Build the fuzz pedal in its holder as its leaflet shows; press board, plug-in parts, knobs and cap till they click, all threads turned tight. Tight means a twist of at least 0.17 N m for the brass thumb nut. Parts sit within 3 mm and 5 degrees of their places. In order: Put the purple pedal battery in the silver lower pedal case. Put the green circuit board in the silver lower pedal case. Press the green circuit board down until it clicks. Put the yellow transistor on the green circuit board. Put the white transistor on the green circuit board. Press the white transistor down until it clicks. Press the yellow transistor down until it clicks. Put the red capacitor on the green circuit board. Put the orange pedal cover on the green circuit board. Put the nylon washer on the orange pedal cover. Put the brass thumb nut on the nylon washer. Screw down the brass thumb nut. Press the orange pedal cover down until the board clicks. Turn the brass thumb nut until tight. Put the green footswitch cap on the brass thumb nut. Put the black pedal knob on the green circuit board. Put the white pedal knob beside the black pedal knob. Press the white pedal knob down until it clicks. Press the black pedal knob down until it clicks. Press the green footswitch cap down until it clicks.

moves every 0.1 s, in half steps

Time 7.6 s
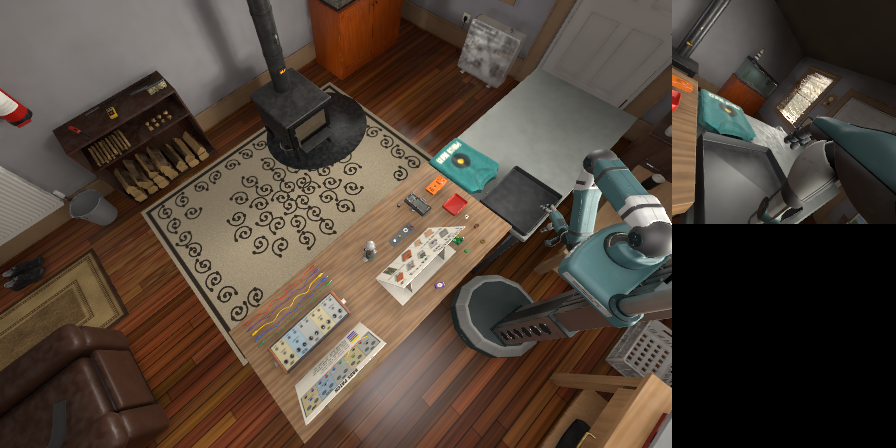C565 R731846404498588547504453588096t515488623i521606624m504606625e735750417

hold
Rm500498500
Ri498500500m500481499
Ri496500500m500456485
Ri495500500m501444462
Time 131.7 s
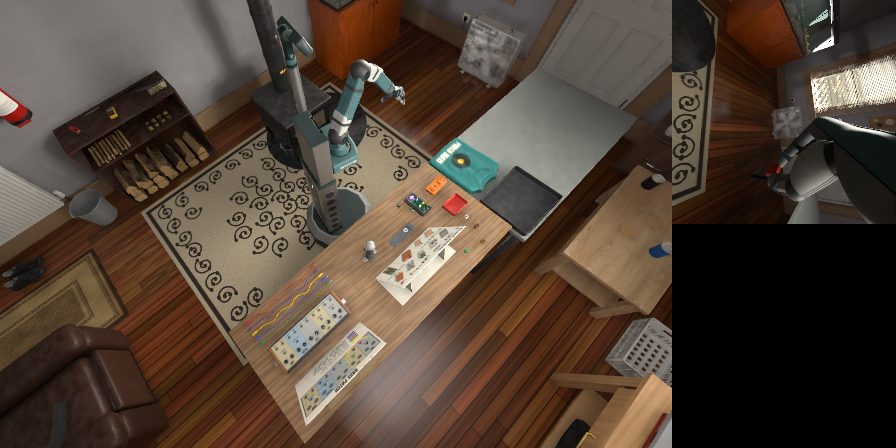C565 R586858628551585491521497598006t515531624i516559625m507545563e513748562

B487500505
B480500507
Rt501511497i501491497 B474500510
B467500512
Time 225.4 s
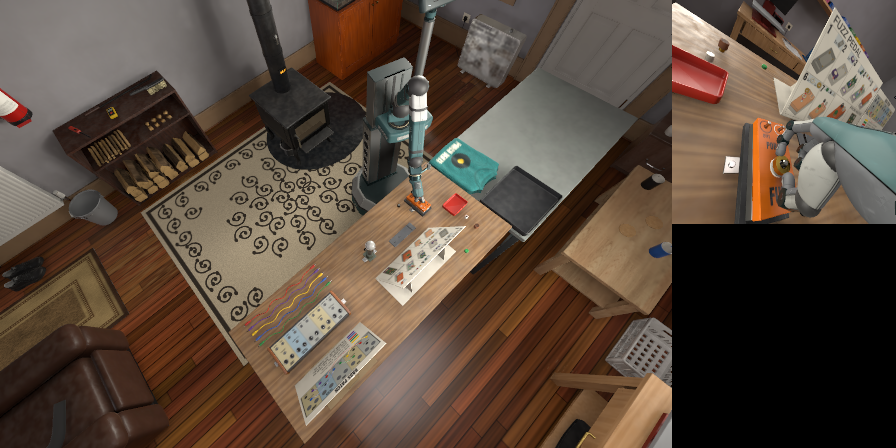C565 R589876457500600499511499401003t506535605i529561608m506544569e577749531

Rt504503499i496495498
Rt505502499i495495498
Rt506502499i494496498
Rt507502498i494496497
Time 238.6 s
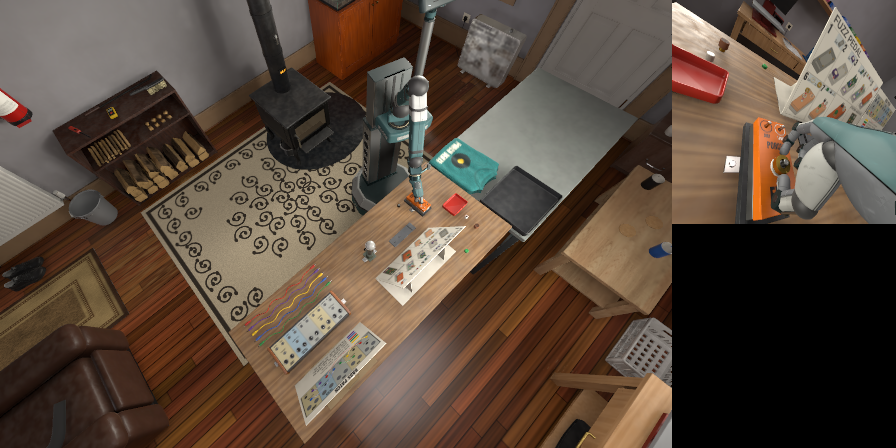C565 R588876457500600499511499401012t508529606i527567609m506544569e577749530

Rt497505499i503494499
Rt502507499i497493498
Rt505508499i495492498
Rt505505499
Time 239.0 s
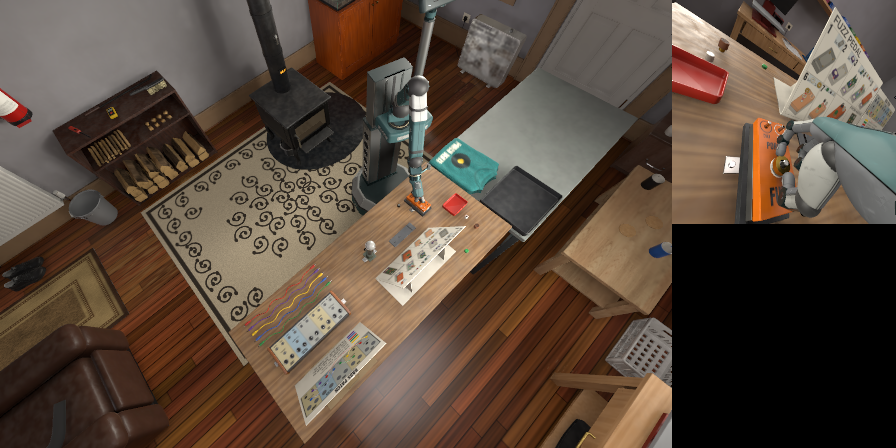C565 R589876457500600499511499401003t506535605i529561608m506544569e577749530

Rt505503499i496495498
Ri495495497
Rt506502498i494496497
Rt507502498
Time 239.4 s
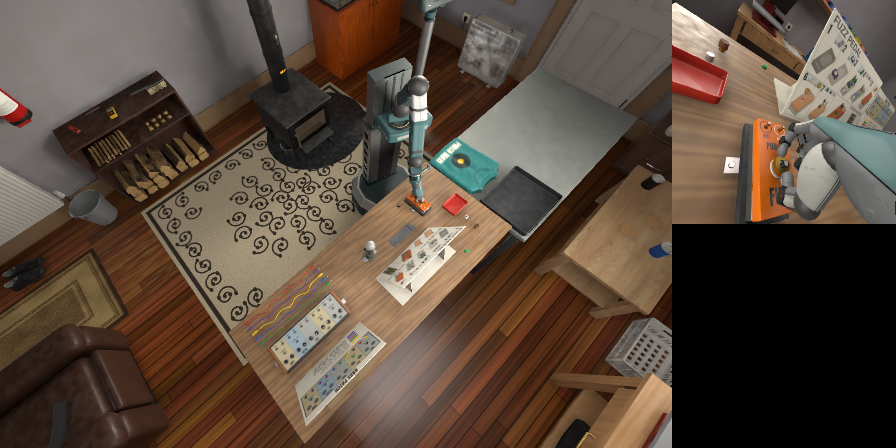C565 R589876457500600499511499401004t508534606i526563609m506544569e577749531

Rt508502498i495495497
Rt508502498i495494497
Rt508502498i495494497
hold
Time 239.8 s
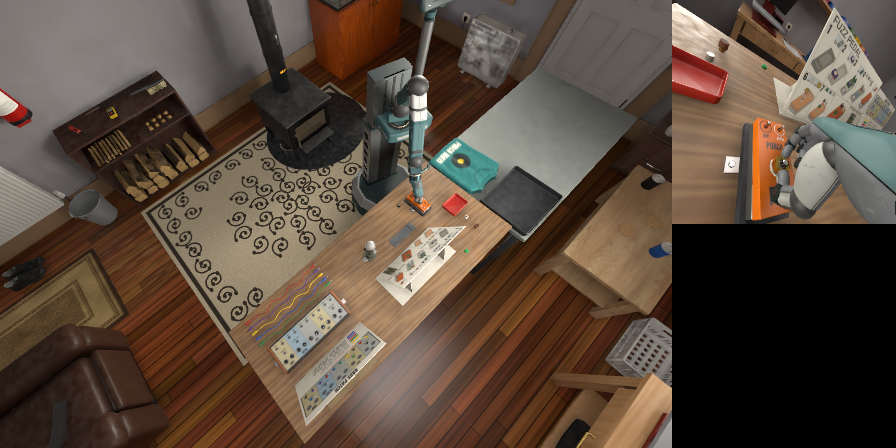C565 R588876457500600499510499401008t514532606i520566609m506544569e577749531

Rt503498500i498499499
Rt502497499i500502499
Rt501496499i500503499
Rt497497500i503502500
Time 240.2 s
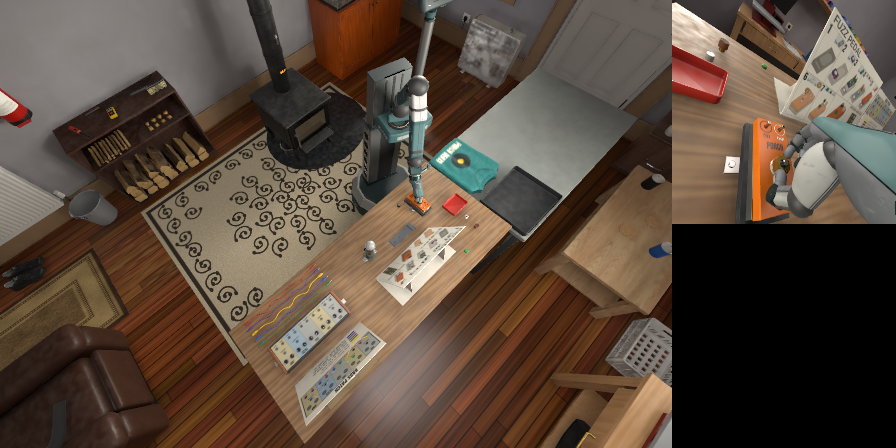C565 R589876457500600499510499401012t518529605i518568608m506544569e577749530

Rt492499500i508500500
Rt488502500i512497500
Rt489503500i511495499
Rt494504500i505494499
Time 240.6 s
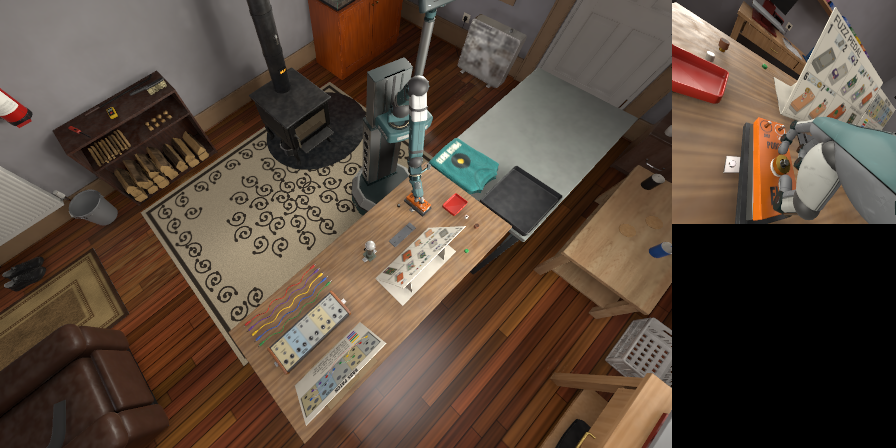C565 R589876457500600499511499401011t507529605i529566608m506544569e577749530

Rt500506500i499493499
Rt504508499i495492499
Rt505506499
Rt504504499i496495498
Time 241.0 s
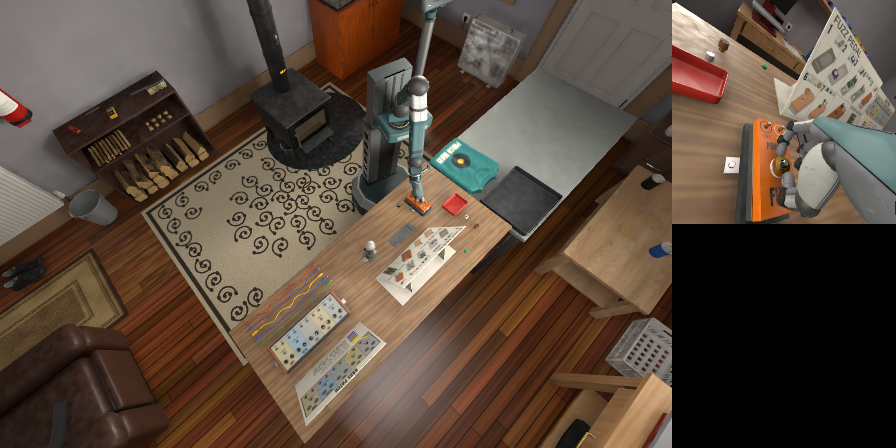C565 R589876457500600499511499401003t506535606i529561609m506544569e577749530

Rt505503499i496495498
Rt506502498i495496497
Rt507502498i495496497
Rt507502498i494496497
